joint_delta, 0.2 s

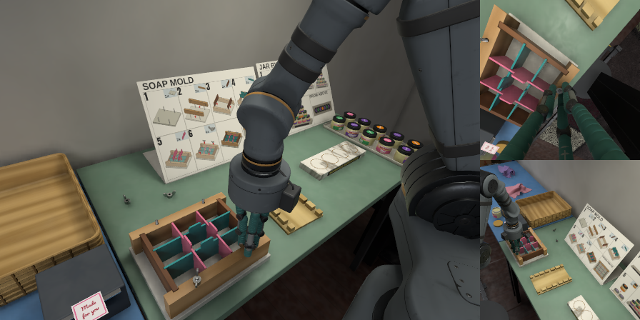R joints 65 -88 20 137 -7 27 -144, 363 -44 86, 0 0 -100, -35 -94 0, 16. Torso joints 728. Base. Camera 163 255 539, 52 -64 -57, -74 -67 8

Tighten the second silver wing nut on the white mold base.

R499498499501494498509484
